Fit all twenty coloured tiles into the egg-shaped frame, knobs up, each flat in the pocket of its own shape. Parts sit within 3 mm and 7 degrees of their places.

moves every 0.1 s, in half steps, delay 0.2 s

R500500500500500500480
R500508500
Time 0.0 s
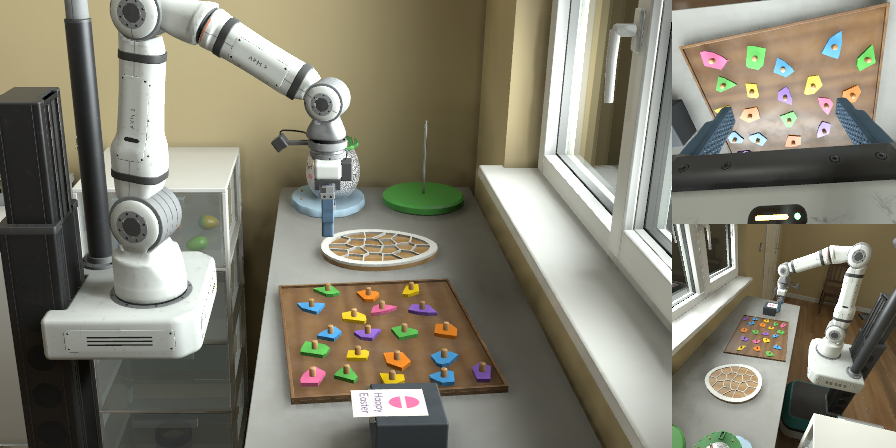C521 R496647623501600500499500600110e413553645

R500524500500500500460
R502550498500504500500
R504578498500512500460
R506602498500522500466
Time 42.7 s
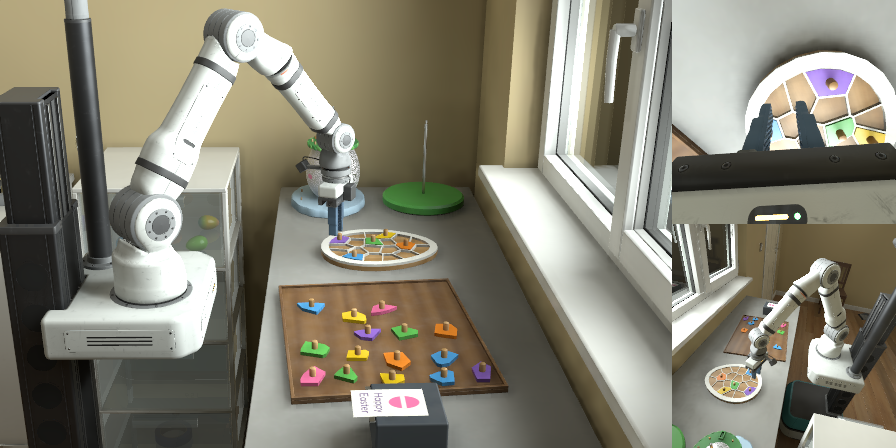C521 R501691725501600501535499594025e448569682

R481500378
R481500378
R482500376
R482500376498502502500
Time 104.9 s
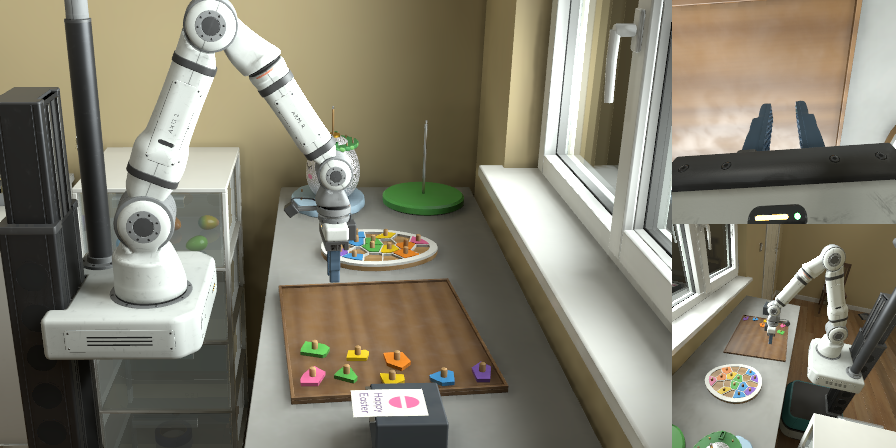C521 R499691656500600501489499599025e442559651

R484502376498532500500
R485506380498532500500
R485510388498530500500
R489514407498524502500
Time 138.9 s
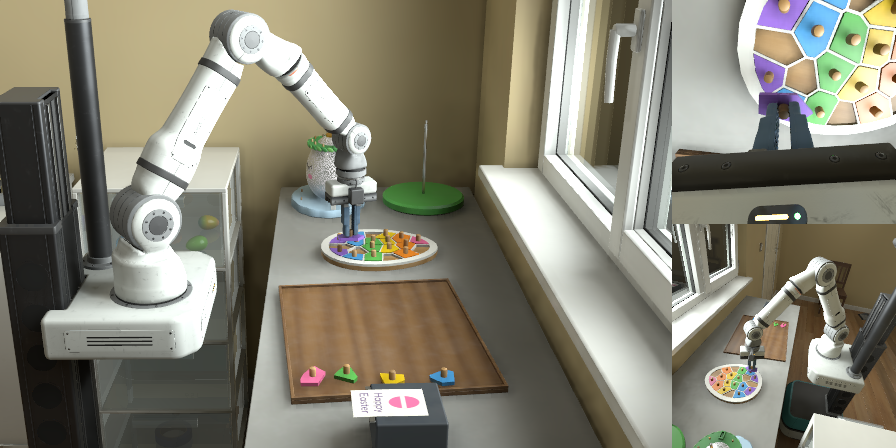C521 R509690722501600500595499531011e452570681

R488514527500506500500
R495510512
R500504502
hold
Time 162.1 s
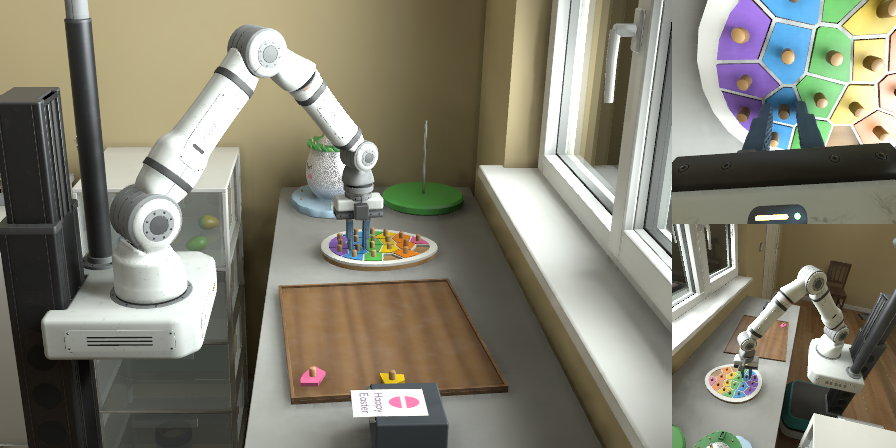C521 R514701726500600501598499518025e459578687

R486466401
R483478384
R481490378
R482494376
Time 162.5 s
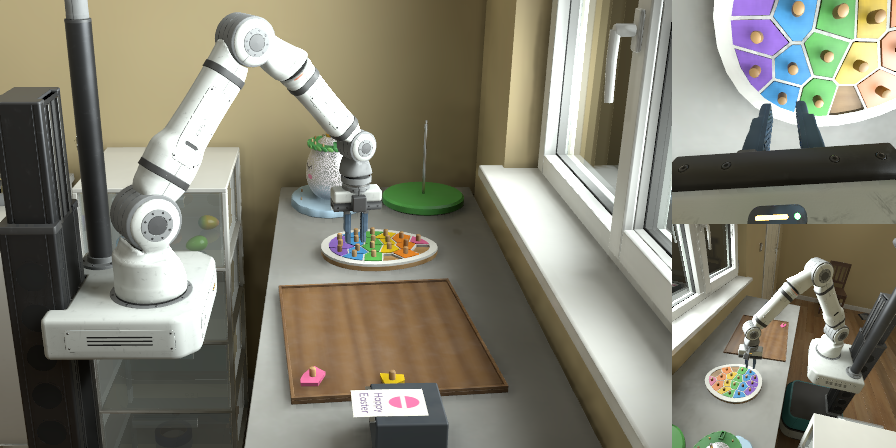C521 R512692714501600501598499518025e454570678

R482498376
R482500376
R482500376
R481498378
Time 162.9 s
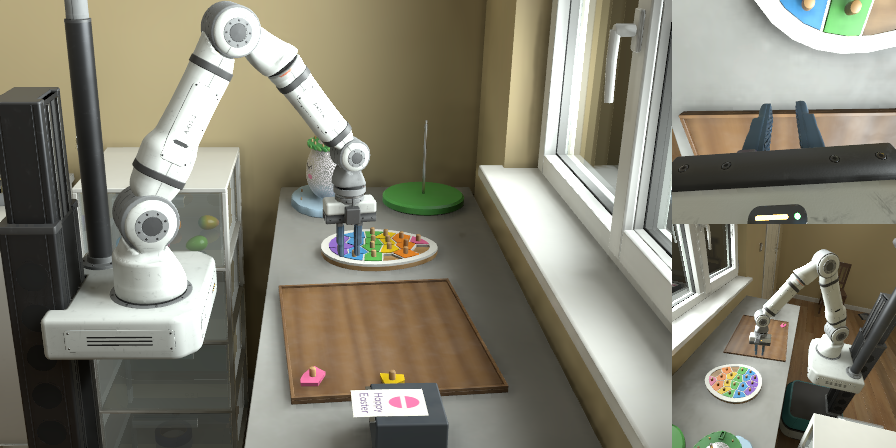C521 R508691688501600501598499518025e449564664

R483498378498498500500
R484500376
R484500376
R482500376
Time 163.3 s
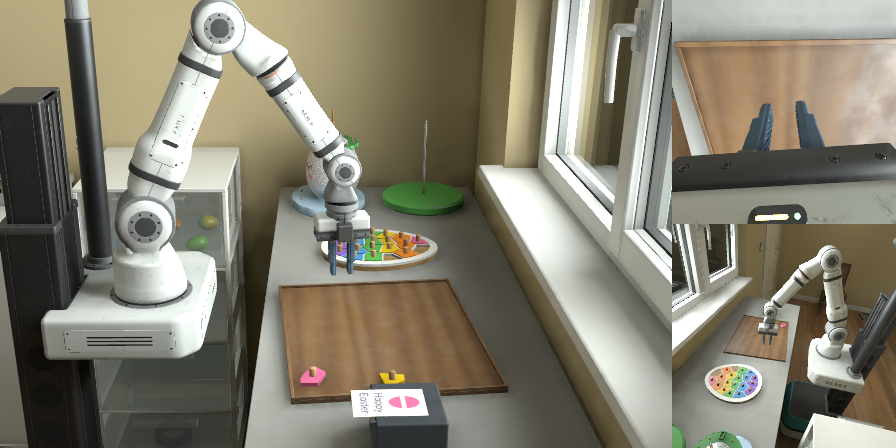C521 R504691662501600501598499519025e445560653

R484500376
R484500376
R484500376
R484500376
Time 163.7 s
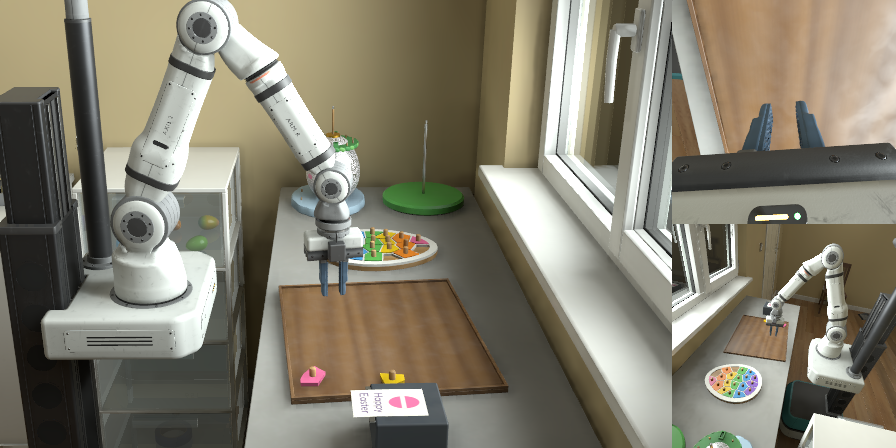C521 R499691637501600501598499519025e442559643

R484502374
R484504376
R485506382
R486510391
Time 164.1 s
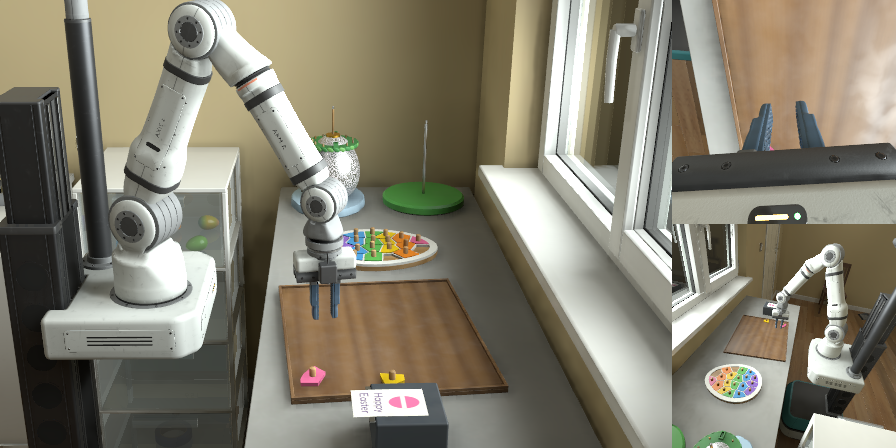C521 R495691611501600501598499519025e441560633

R489514407
R492518427
R496518452
R498516470
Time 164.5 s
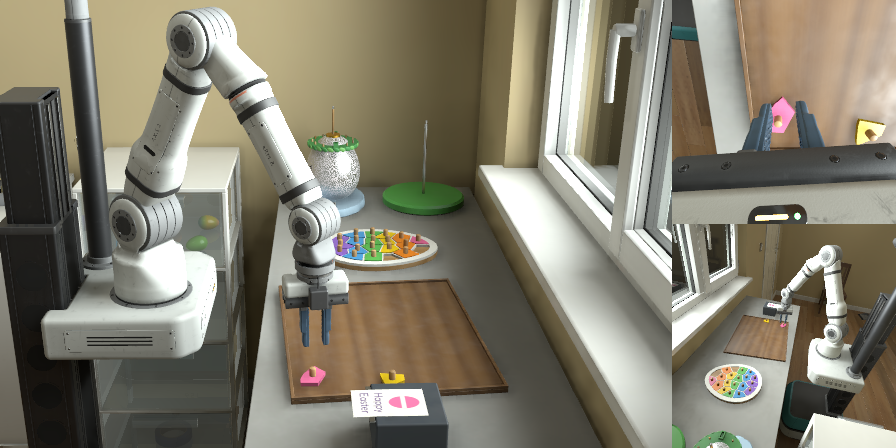C521 R491693589501600501598499519025e442563622

R499510486
hold
hold
hold
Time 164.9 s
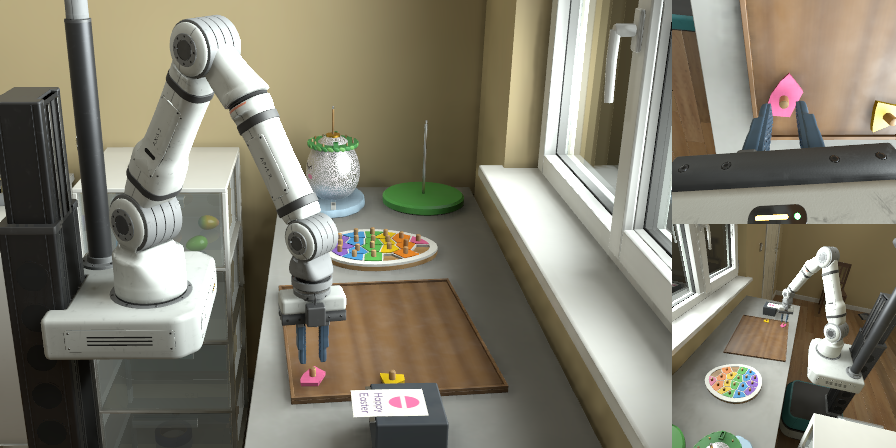C521 R490696581500600500598500519025e445565618

R500508500
R500516500
R500524500
R500526500
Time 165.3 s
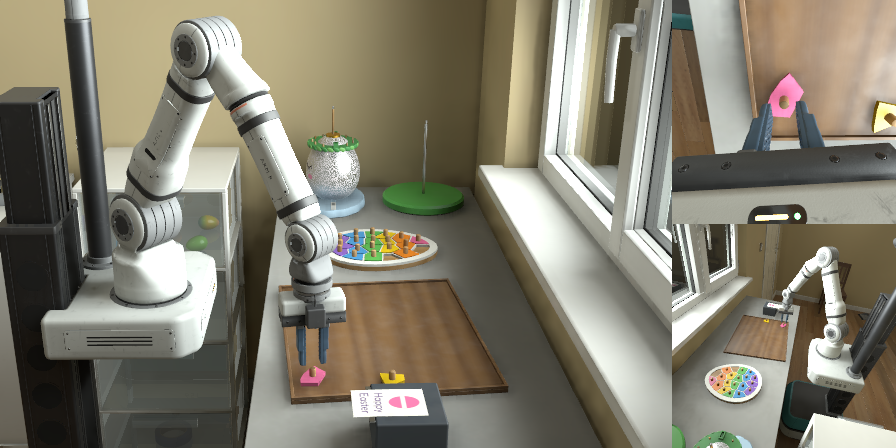C521 R490697581501600500598500519025e445565617

R500522500
R500514500
hold
R500502500
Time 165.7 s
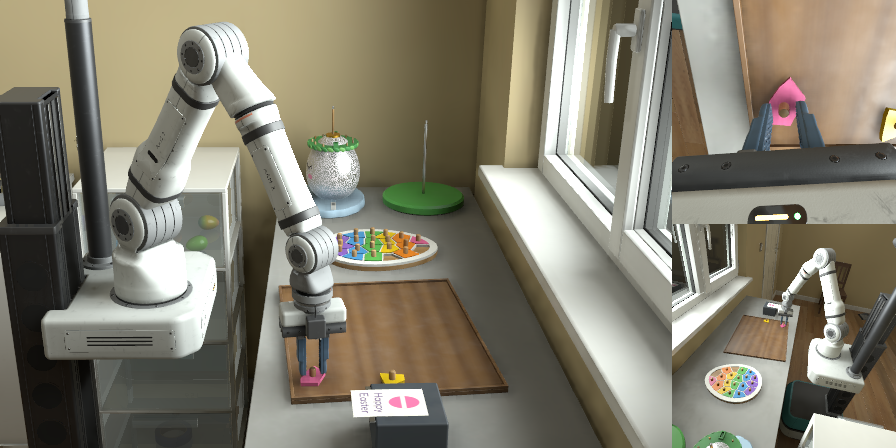C521 R490702581500600500598500519025e448567615

R500500500500500500475
hold
hold
hold
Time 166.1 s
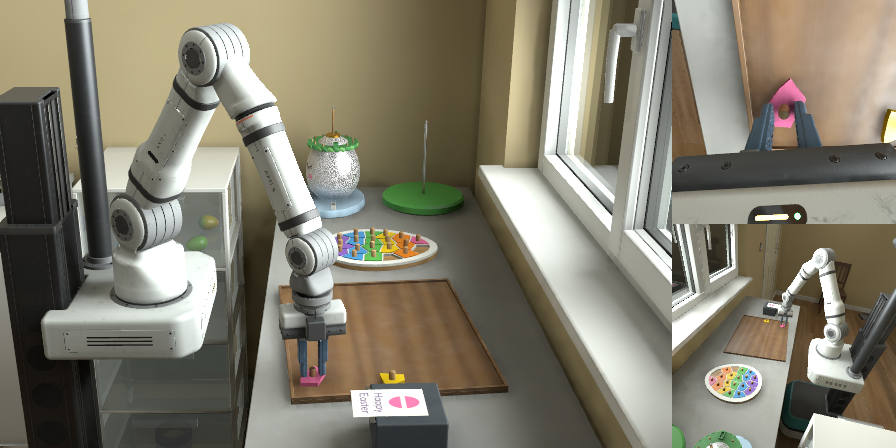C521 R490703581500600500598500519017e448568615

hold
hold
R500484502
R502466506500498500500
R512450529500486500500
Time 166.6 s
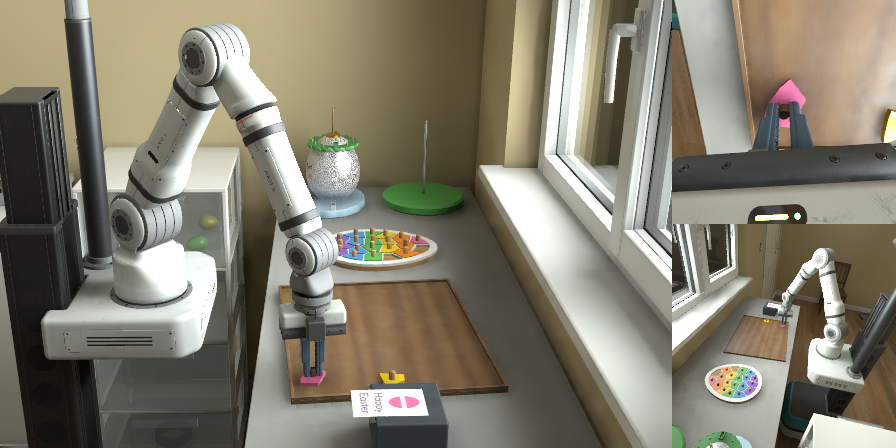C521 R490702581500600500598500519011e448568615

R524444558500470500500
R535454589500452500500
R542468606500438500500
R545484614500430500500
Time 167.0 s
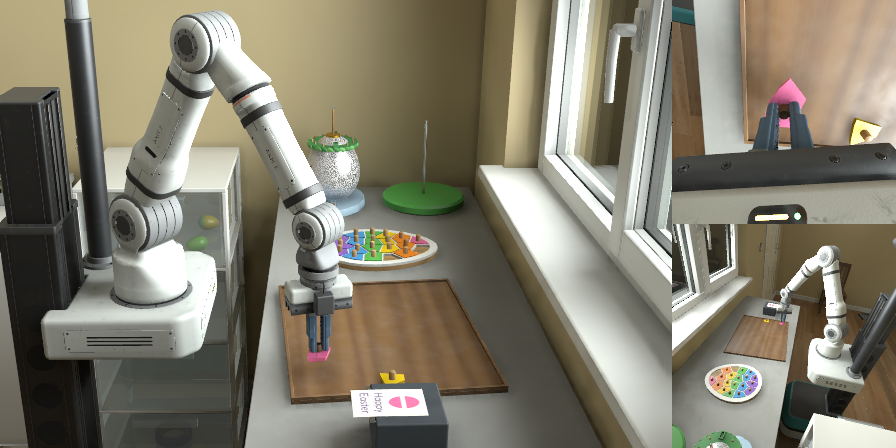C521 R494692589501600499594500533011e444564622

R545492616502428500500
R545498618502428500500
R547500618502430500500
R547500618500430500500
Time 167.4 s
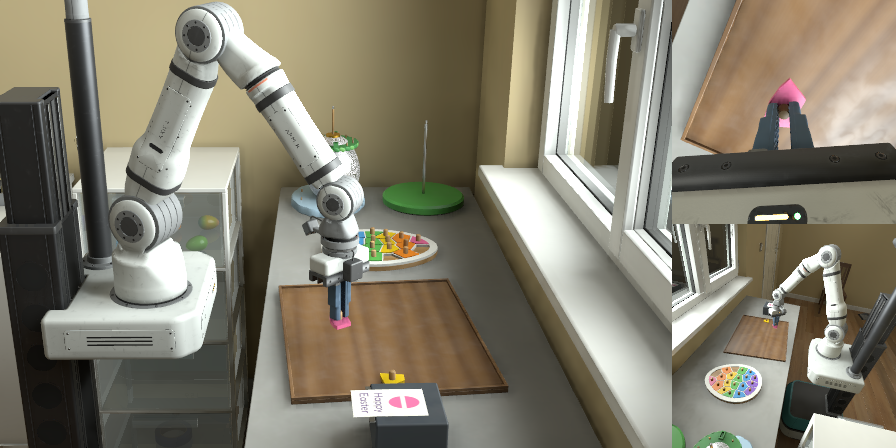C521 R504689613500600499567500574011e444561633

R547500618500428500500
R547502618502428500500
R549502618502428500500
R549502616502430500500
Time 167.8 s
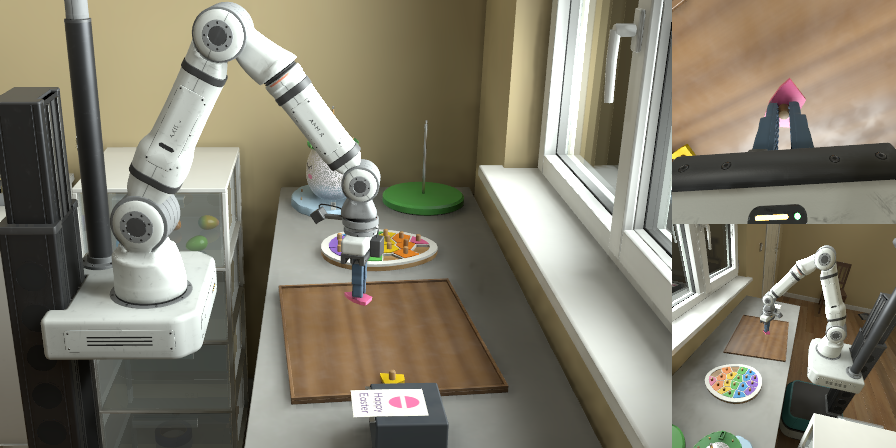C521 R514689638500600499522501598011e449562643

R549500618502430500500
R547502618502428500500
R549502618502428500500
R549502616500430500500
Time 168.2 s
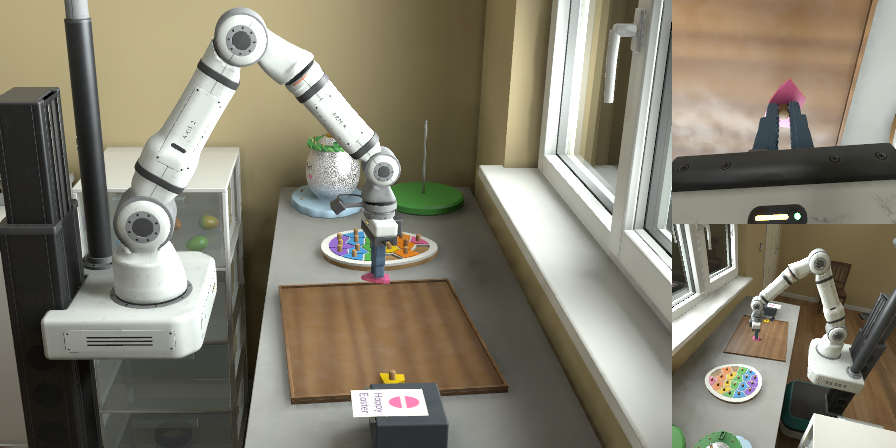C521 R524689662500600499472501596011e456566653

R549500616500430498500
R547500618502430498500
R545500618502430500500
R547502618500430500500
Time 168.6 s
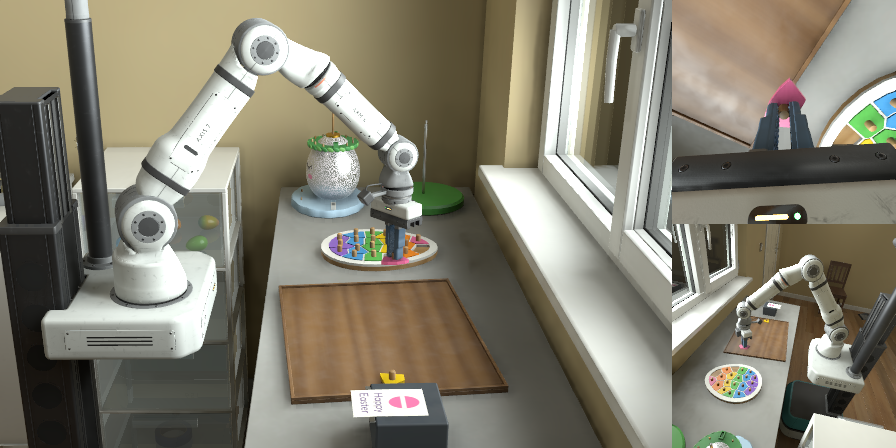C521 R534689686501600499428501569011e463572664

R547504616500430500500
R545506612502432500500
R542508604502436500500
R533512585502448500500
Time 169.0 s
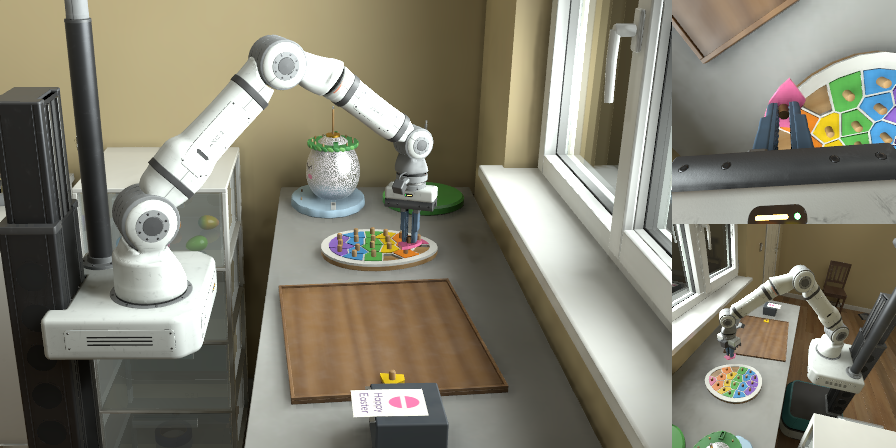C521 R545689711500600499403501525011e471582677

R527516566500460498500
R519518546500476498500
R510516527500488500500
R505508512502496500500
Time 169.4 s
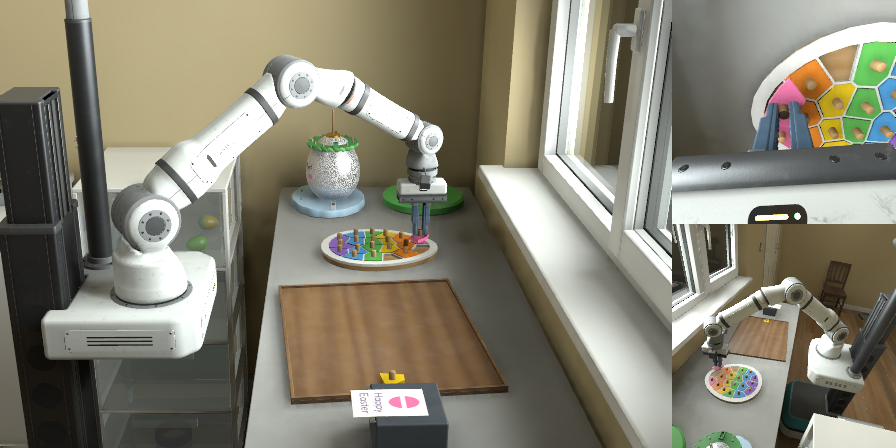C521 R552692727501600499400501490011e477593687

hold
hold
hold
R498510498
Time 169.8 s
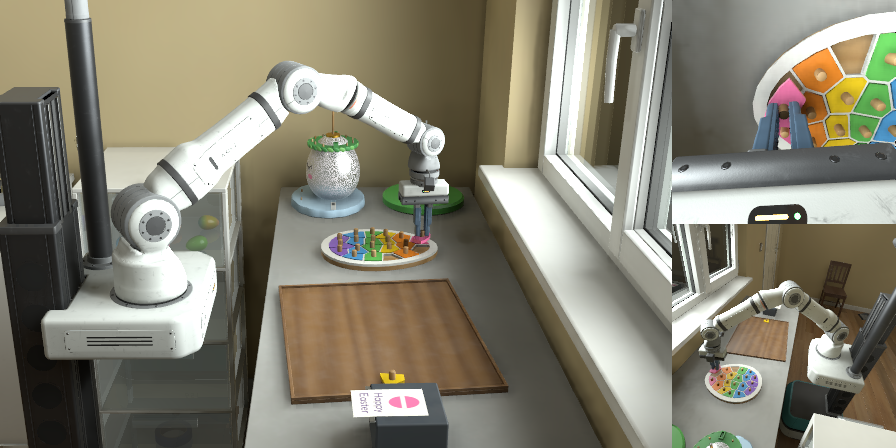C521 R553694730501600500401501487011e478597689

R498518500
R500524500
R500524500
R500522500
R500516500
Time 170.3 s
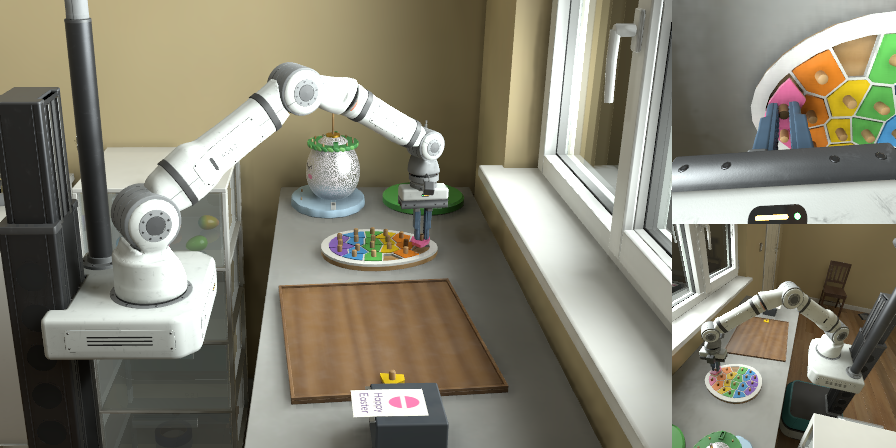C521 R553697730501600500401501487011e479598689

R500510500
R500508500
hold
R500502500
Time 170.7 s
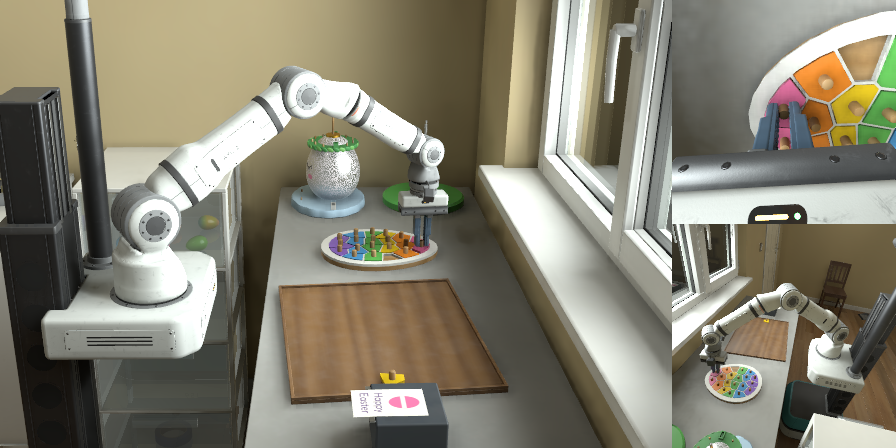C521 R553700730501600500401501487011e480600690

hold
hold
R498500500500500500514
hold
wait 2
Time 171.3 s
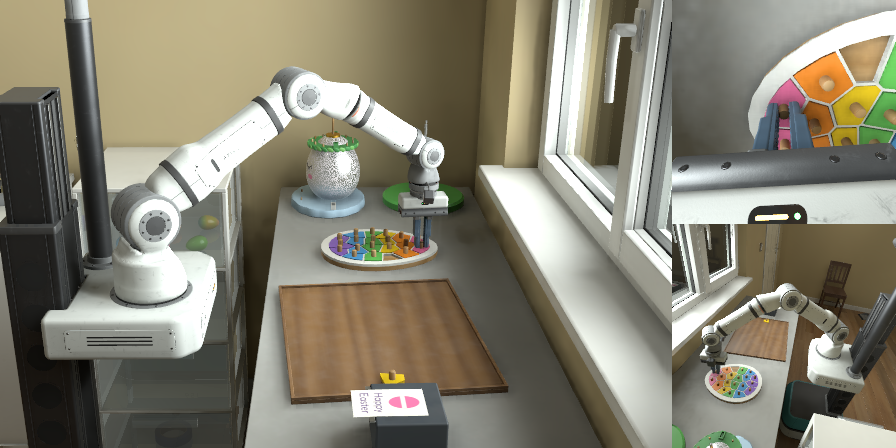C521 R553701730501600500401501487011e480600690

hold
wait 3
R500484498
R499468490500502500500
R493456457500510500500
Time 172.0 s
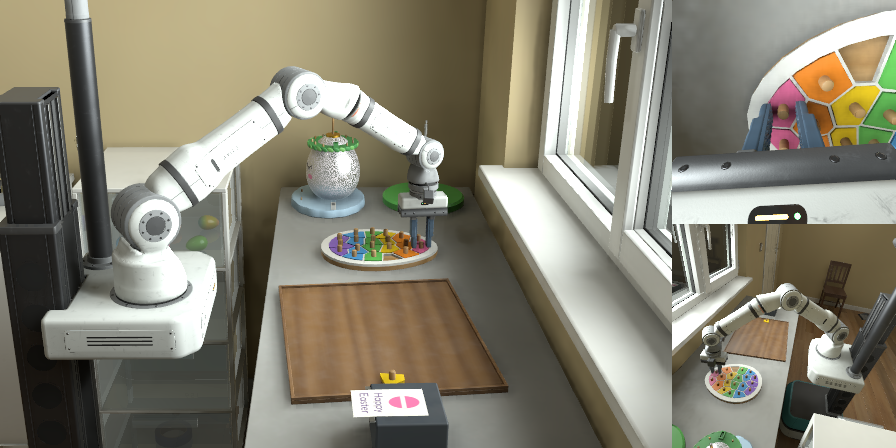C521 R553701730501600500401501487025e480600690

R488456423500520500500
R482466394500534500500
R479480380500544500500
R480490374500548500500
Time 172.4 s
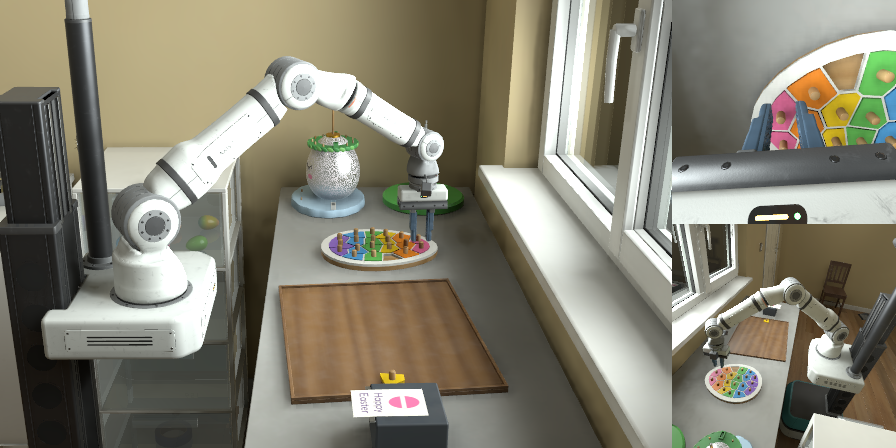C521 R551694722501600500400501494025e477592684

R480494372498548500500
R478498374498548502500
R478500374500548502500
R480500372500550500500
